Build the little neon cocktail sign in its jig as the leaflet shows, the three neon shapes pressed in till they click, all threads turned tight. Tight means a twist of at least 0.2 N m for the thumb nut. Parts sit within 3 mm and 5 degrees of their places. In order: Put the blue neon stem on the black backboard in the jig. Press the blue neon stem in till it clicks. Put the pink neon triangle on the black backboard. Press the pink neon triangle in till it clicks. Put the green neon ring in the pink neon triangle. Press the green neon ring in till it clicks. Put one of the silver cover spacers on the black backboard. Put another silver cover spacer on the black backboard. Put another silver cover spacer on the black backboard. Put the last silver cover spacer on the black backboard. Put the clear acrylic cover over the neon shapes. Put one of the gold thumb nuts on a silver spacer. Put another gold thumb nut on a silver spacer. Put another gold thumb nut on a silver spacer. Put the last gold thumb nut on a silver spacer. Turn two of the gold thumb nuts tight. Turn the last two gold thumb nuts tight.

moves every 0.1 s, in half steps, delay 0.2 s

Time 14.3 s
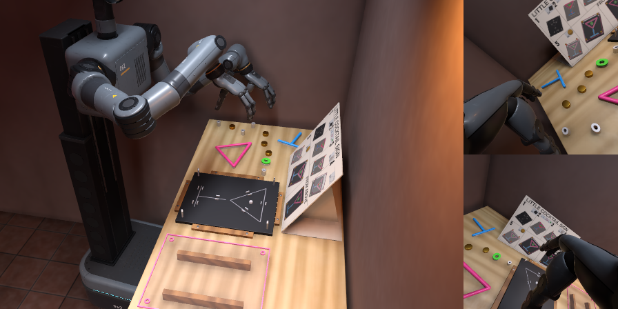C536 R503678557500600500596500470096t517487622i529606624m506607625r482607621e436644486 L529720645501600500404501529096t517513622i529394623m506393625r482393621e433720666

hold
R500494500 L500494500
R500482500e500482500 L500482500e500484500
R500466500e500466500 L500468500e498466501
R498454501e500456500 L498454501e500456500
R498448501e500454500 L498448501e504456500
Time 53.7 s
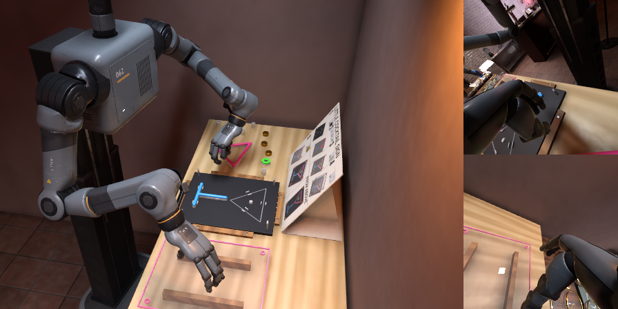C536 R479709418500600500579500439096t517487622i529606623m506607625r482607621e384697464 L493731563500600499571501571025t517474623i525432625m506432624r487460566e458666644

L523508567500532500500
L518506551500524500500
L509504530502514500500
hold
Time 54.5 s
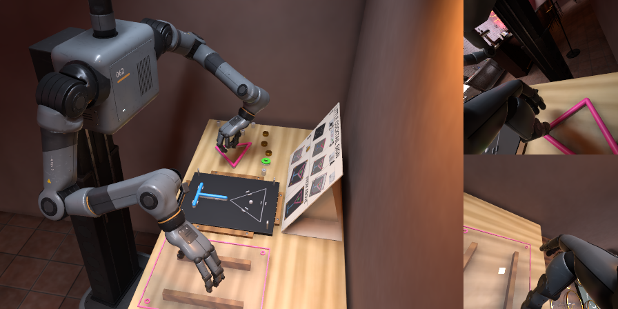C536 R479709418500600500579500439096t517487622i529606623m506607625r482607621e384696464 L499733581500600500588500548026t517474623i525432625m506432624r487460566e462660647

L504560508500502500500
L502556504
L500544500
L498530500
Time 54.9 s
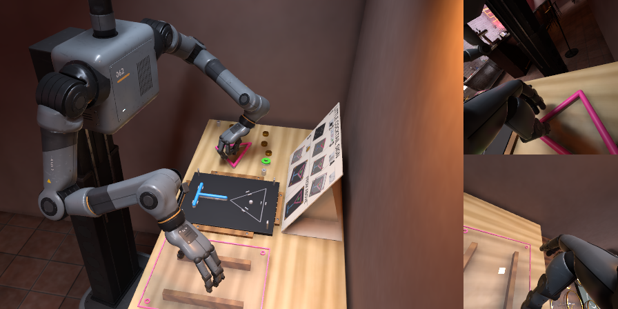C536 R479709418500600500579500439096t517487622i529606623m506607625r482607621e384696464 L500743583499600500589501546026t517474623i525432625m506432624r487460566e462664645

L498516500
hold
Lt500500501
Lt500500501i500499500
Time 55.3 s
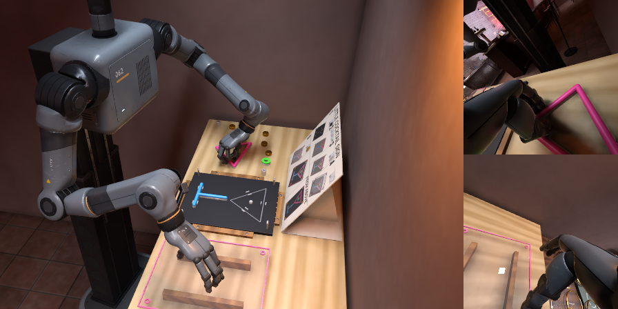C536 R478709418500600500579500439096t517487622i529606623m506607625r482607621e384696464 L500747582501600500589499546026t517475623i525433625m506432624r487460566e462666643

L498510502
L498496500
L498480500
L500464498
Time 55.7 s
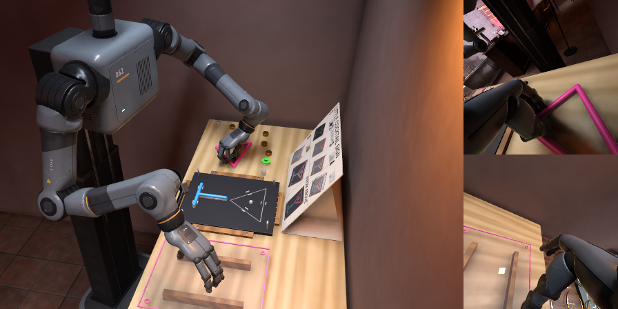C536 R478709418500600500579500439096t517487622i529606623m506607625r482607621e384696464 L500747582501600501589499546026t517474624i525432625m506432624r487460566e462666643

L500458496
L496462490
L496468490
L498482492
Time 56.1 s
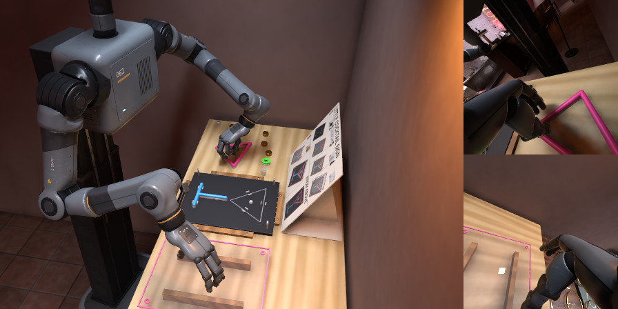C536 R479709418500600500579500439096t517487622i529606623m506607625r482607621e384697464 L500740582500600500589500546026t517475624i525432625m506432624r487460566e462664645

hold
hold
hold
hold
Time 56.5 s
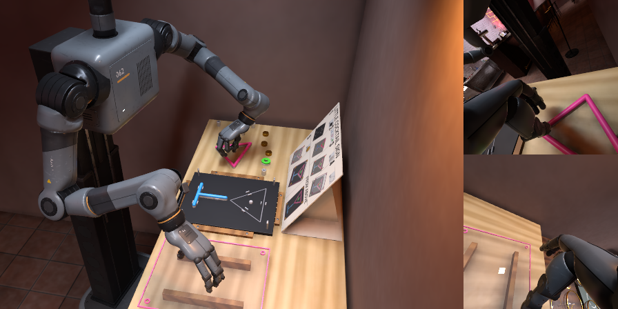C536 R479709418500600500579500439096t517487622i529606623m506607625r482607621e384696464 L499737580500600500589500546026t517475624i525432625m506432624r487460566e462662645

L500520502500496500500
L500538502500494500500
L500544502500496500500
L502540500
L500532500
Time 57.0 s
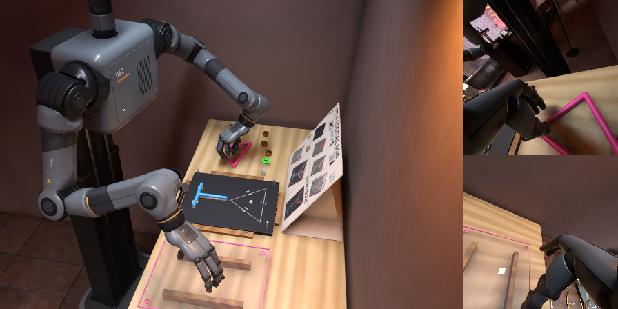C536 R479709418500600500579500439096t517487622i529606623m506607625r482607621e384696464 L499741581500600500588500548026t517475624i525432625m506432624r487460566e462664645

L498524500
L498512500
hold
hold
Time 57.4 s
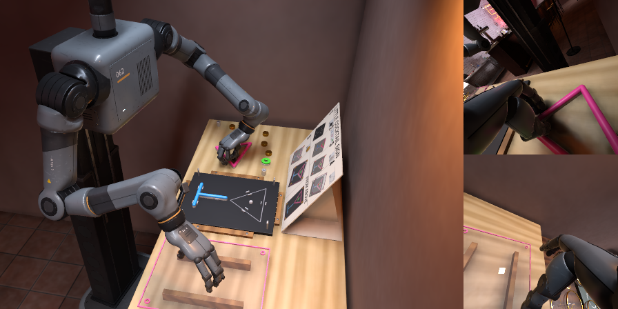C536 R479709418500600500579500439096t517487622i529606623m506607625r482607621e384696464 L500747581500600500587500549025t517474624i525432625m506432624r487460566e462667643

hold
L500504500
L500500500t499497500i500502500m500502500
L500498500t500494500i500505500m500504500
